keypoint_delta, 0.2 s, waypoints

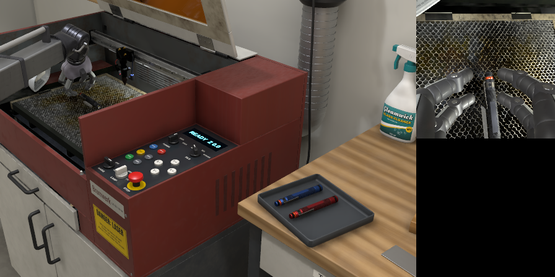R -445 713 1664, -16 85 50, 80 -19 57, 30, tips 18 -23 146, 18 23 147, -18 23 147, -18 -23 147. Camera 746, 0 48 88, 100 0 0

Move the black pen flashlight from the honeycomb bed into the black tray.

R503502507498505489504504496t500500501i500500500m500500500r500500500
